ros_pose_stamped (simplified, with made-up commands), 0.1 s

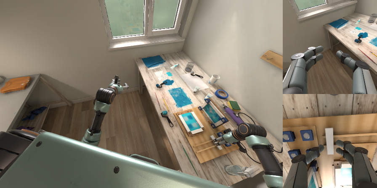R 396 -474 72, 0 1 -100, -49 87 1, 31, tips 0 -24 146, 12 24 147, -12 24 147. L 559 271 295, 87 6 -49, -3 -98 -17, 34, tips 0 26 145, 12 -25 146, -12 -25 146. Base. Head 14 52. Camera 125 17 787, 60 15 -79, 24 -97 0
right_pose: {position: {x: 0.3956, y: -0.4739, z: 0.0721}, orientation: {x: -0.252, y: 0.968, z: 0.003, w: 0.000}}
right_gripper: {position: 0.0307}
right_thumb: {thumb_x: 0.0000, thumb_y: -0.0241, thumb_z: 0.1456}
right_index: {index_x: 0.0115, index_y: 0.0237, index_z: 0.1467}
right_middle: {middle_x: -0.0115, middle_y: 0.0238, middle_z: 0.1468}
left_pose: {position: {x: 0.5592, y: 0.2713, z: 0.2949}, orientation: {x: -0.860, y: 0.057, z: -0.502, w: 0.065}}
left_gripper: {position: 0.0339}
left_thumb: {thumb_x: 0.0000, thumb_y: 0.0260, thumb_z: 0.1453}
left_index: {index_x: 0.0115, index_y: -0.0248, index_z: 0.1464}
left_middle: {middle_x: -0.0115, middle_y: -0.0252, middle_z: 0.1464}
base: {forward: 0.0000, left: 0.0000, turn_left: 0.000}
head: {pan: 0.245, tilt: 0.907}

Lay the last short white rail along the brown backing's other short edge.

right_pose: {position: {x: 0.3963, y: -0.4741, z: 0.0669}, orientation: {x: -0.252, y: 0.968, z: 0.003, w: -0.001}}
right_gripper: {position: 0.0309}
right_thumb: {thumb_x: 0.0000, thumb_y: -0.0243, thumb_z: 0.1452}
right_index: {index_x: 0.0115, index_y: 0.0237, index_z: 0.1469}
right_middle: {middle_x: -0.0115, middle_y: 0.0234, middle_z: 0.1467}
left_pose: {position: {x: 0.5591, y: 0.2712, z: 0.2949}, orientation: {x: -0.860, y: 0.057, z: -0.502, w: 0.065}}
left_gripper: {position: 0.0342}
left_thumb: {thumb_x: 0.0000, thumb_y: 0.0263, thumb_z: 0.1452}
left_index: {index_x: 0.0115, index_y: -0.0255, index_z: 0.1464}
left_middle: {middle_x: -0.0115, middle_y: -0.0255, middle_z: 0.1469}
